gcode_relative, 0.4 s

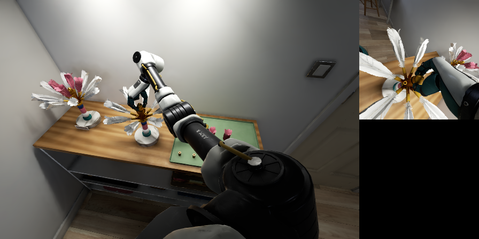R 589 -331 1054, 0 0 -100, 32 95 0, 22, tips 15 29 124, 24 65 125, 7 67 126, -10 41 65, -21 39 59. Base. Head -46 46. Camera 50 -63 1552, 48 -50 -72, -72 -70 0

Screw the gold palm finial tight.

G91 G1 X0.1 Y-0.4 Z-0.1 A-0.3 B-0.3 C-3.2 S6.3
M100 (thumb) 0.4 2.3 -0.5
M100 (index) 0.0 -1.0 -0.6
M100 (middle) -0.5 -1.4 -0.5
M100 (ring) 0.0 0.0 -2.5
M100 (little) -0.4 0.1 -2.5
